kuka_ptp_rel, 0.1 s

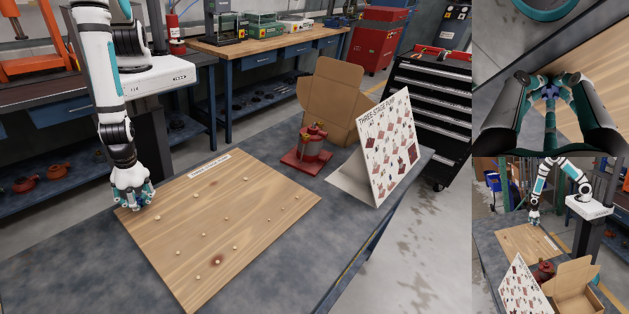R joints 31 42 122 1 16 -36, 416 -214 30, 0 0 -100, 100 8 0, 25, tips 0 -21 146, 19 -7 146, 12 16 146, -12 17 147, -20 -6 147. Torso joints 786. Base. Camera 1030 -377 609, -59 56 -59, 68 73 1

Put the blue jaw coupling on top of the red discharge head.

PTP_REL {A1 -0.71, A2 -2.12, A3 1.10, A4 -0.81, A5 0.63, A6 0.99}
GRIP(10.9)
